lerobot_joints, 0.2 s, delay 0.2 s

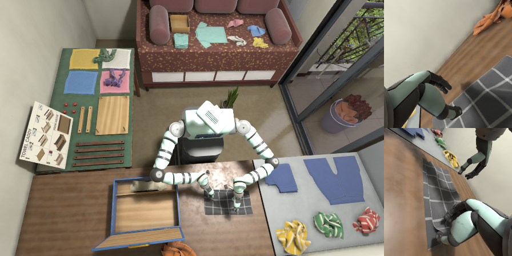R joints 88 47 -86 118 60 -67 86, 472 -10 36, 0 1 -100, 79 62 1, 30, tips 13 18 104, 17 61 105, 3 61 105. L joints 76 54 -59 110 72 -97 101, 579 132 102, 4 0 -100, -100 0 -4, 41, tips 13 -12 104, 18 -66 106, 3 -66 105. Torso joints 162. Base. Camera 720 -302 1580, -44 13 -89, 10 99 9
{"right_j1.pos": 88.5, "right_j2.pos": 47.4, "right_j3.pos": -86.1, "right_j4.pos": 118.4, "right_j5.pos": 59.8, "right_j6.pos": -67.0, "right_j7.pos": 86.5, "right_grip.pos": 37, "right_thumb_x.pos": 12.9, "right_thumb_y.pos": 18.1, "right_thumb_z.pos": 104.0, "right_index_x.pos": 17.3, "right_index_y.pos": 60.6, "right_index_z.pos": 105.1, "right_middle_x.pos": 3.3, "right_middle_y.pos": 60.8, "right_middle_z.pos": 104.9, "left_j1.pos": 76.2, "left_j2.pos": 54.1, "left_j3.pos": -59.2, "left_j4.pos": 110.3, "left_j5.pos": 72.2, "left_j6.pos": -96.5, "left_j7.pos": 101.2, "left_grip.pos": 51, "left_thumb_x.pos": 12.7, "left_thumb_y.pos": -12.4, "left_thumb_z.pos": 104.4, "left_index_x.pos": 17.8, "left_index_y.pos": -65.9, "left_index_z.pos": 105.6, "left_middle_x.pos": 3.3, "left_middle_y.pos": -65.9, "left_middle_z.pos": 105.4, "t1.pos": 162.4, "forward.pos": 0.0, "left.pos": 0.0, "turn_left.pos": 0.0}

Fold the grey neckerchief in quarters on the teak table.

{"right_j1.pos": 85.7, "right_j2.pos": 46.2, "right_j3.pos": -86.7, "right_j4.pos": 117.0, "right_j5.pos": 56.3, "right_j6.pos": -66.3, "right_j7.pos": 86.5, "right_grip.pos": 38, "right_thumb_x.pos": 12.9, "right_thumb_y.pos": 18.2, "right_thumb_z.pos": 103.7, "right_index_x.pos": 17.4, "right_index_y.pos": 61.0, "right_index_z.pos": 105.1, "right_middle_x.pos": 3.2, "right_middle_y.pos": 61.2, "right_middle_z.pos": 104.9, "left_j1.pos": 76.2, "left_j2.pos": 54.2, "left_j3.pos": -59.2, "left_j4.pos": 110.3, "left_j5.pos": 72.2, "left_j6.pos": -96.5, "left_j7.pos": 101.2, "left_grip.pos": 51, "left_thumb_x.pos": 13.2, "left_thumb_y.pos": -12.4, "left_thumb_z.pos": 104.3, "left_index_x.pos": 17.4, "left_index_y.pos": -66.7, "left_index_z.pos": 105.1, "left_middle_x.pos": 3.3, "left_middle_y.pos": -66.1, "left_middle_z.pos": 105.4, "t1.pos": 162.4, "forward.pos": 0.1, "left.pos": -0.2, "turn_left.pos": 0.0}
